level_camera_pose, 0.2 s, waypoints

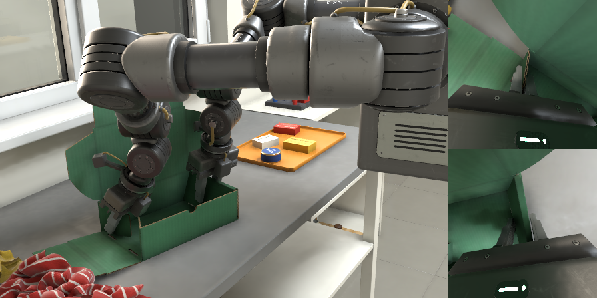R -60 509 1119, -20 95 23, 74 0 67, 32. L -257 525 1005, -48 85 23, 46 3 89, 3. Base. Camera 547, -1 34 94, 100 4 0
R485627530480595523574500567032 L436631501452585523546503589003 B500500500

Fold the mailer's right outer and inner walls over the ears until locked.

R485631530483596521576499566032 L436634501452585521547504588000
